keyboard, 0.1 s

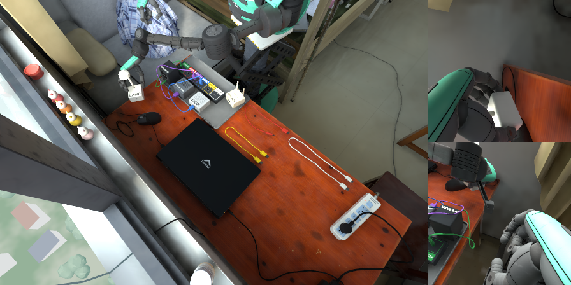R -302 690 937, 31 90 -30, -72 1 -70, 14, tips 17 27 106, 17 68 108, 6 43 74, -10 40 66, -22 39 59. L -387 786 635, 13 76 -63, 98 1 22, 55, tips 16 -14 124, 22 -84 125, 4 -84 125, -12 -80 122, -27 -78 109. Base. Camera 878, -3 91 41, 100 3 0

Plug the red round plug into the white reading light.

R> d3 r1 s5 q1 x1 L> x14
